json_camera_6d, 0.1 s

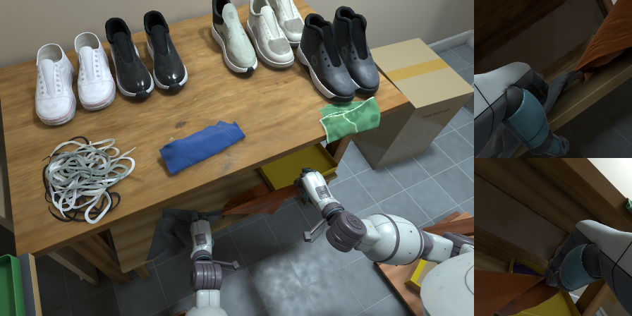R 211 84 1082, -19 -4 98, -20 -98 -8, 0, tips 19 49 154, 30 60 154, 5 62 154. L -128 268 1189, -13 13 98, 23 97 -10, 80, tips 22 -8 153, 30 -109 155, 6 -108 155. Base. Camera 1495, 1 -56 -83
{"right": {"position": [0.211, 0.084, 1.082], "rotation": [-0.961, 0.209, -0.180, -0.198, -0.977, -0.080], "gripper": 0.000, "thumb": [0.019, 0.049, 0.154], "index": [0.030, 0.060, 0.154], "middle": [0.005, 0.062, 0.154]}, "left": {"position": [-0.128, 0.268, 1.189], "rotation": [0.964, -0.216, 0.157, 0.233, 0.967, -0.099], "gripper": 0.080, "thumb": [0.022, -0.008, 0.153], "index": [0.030, -0.109, 0.155], "middle": [0.006, -0.108, 0.155]}, "base": [0.000, 0.000, 0.000]}

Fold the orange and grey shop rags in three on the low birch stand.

{"right": {"position": [0.214, 0.083, 1.081], "rotation": [-0.962, 0.215, -0.167, -0.209, -0.977, -0.053], "gripper": 0.000, "thumb": [0.023, 0.067, 0.147], "index": [0.029, 0.050, 0.150], "middle": [0.006, 0.058, 0.152]}, "left": {"position": [-0.129, 0.269, 1.189], "rotation": [0.963, -0.218, 0.158, 0.236, 0.966, -0.102], "gripper": 0.080, "thumb": [0.022, -0.008, 0.154], "index": [0.030, -0.108, 0.155], "middle": [0.005, -0.108, 0.155]}, "base": [0.000, 0.000, 0.000]}
